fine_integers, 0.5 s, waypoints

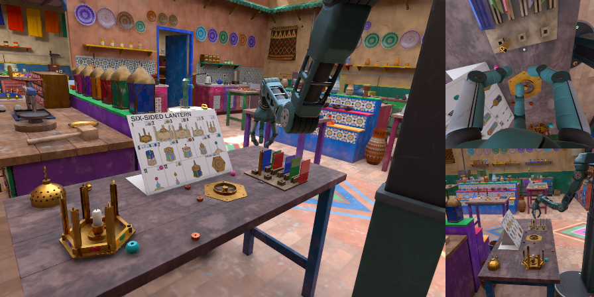R 442 -302 181, 1 0 -100, -65 76 -1, 32, tips 0 -24 152, 21 12 152, -21 12 152. Base. Camera -138 624 466, 62 -73 -29, -75 -66 6
44214,-30166,18093,-10861,29420,-82,3216,0,-2417,15241,2109,1218,15216,-2132,1231,15223,0,0,0

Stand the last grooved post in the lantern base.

44581,-30254,17894,-10931,29429,-67,3209,0,-2426,15240,2038,1174,15218,-2076,1195,15230,5999,-323,-1221
